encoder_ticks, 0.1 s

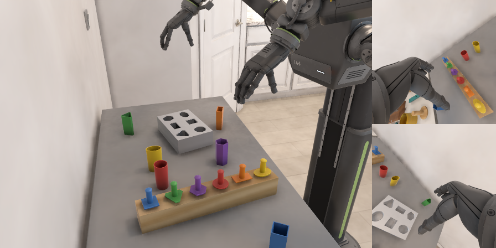R joints -35 134 49 110 93 -59 58, 531 -206 353, 0 0 -100, 100 0 0, 81, tips 13 -10 103, 18 89 104, 3 90 105, -11 90 102, -24 88 86. L joints -24 131 34 119 92 -53 59, 499 234 331, 0 0 -100, -100 0 0, 81, tips 13 10 103, 18 -89 104, 3 -90 105, -11 -90 102, -24 -88 86. Torso joints 777. Base. Camera 882 788 610, -31 -83 -47, -93 37 -4
1650,3573,2601,3296,3107,1371,2711,81,13,-10,103,18,89,104,3,90,105,-11,90,102,-24,88,86,1778,3533,2435,3396,3099,1447,2718,81,13,10,103,18,-89,104,3,-90,105,-11,-90,102,-24,-88,86,777,0,0,2048

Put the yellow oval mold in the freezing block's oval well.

1653,3573,2601,3300,3107,1370,2715,81,13,-10,103,18,89,104,3,90,105,-11,90,102,-24,88,86,1783,3528,2434,3400,3098,1445,2718,81,13,10,103,18,-89,104,3,-90,105,-11,-90,102,-24,-88,86,777,32,-30,2083
